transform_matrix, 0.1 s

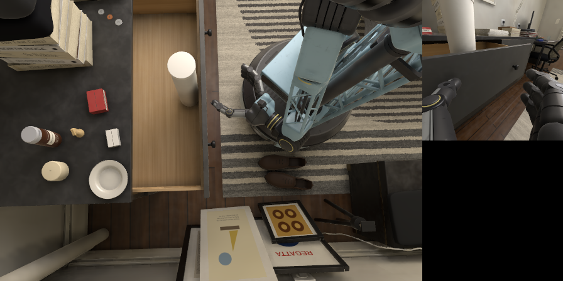R 196 393 733, 99 1 -16, 1 -100 0, 135, tips 0 -80 176, 30 78 178, 0 78 178, -30 78 178. Camera 39 676 1698, 8 -10 -99, -73 -68 0
matrix: 0.155 0.014 0.988 0.196 0.004 -1.000 0.014 0.393 0.988 0.002 -0.155 0.733; gripper: 0.135; thumb: 0.000 -0.080 0.176; index: 0.030 0.078 0.178; middle: 0.000 0.078 0.178; ring: -0.030 0.078 0.178

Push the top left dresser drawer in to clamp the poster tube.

matrix: 0.183 0.014 0.983 0.198 0.002 -1.000 0.013 0.393 0.983 -0.001 -0.183 0.727; gripper: 0.136
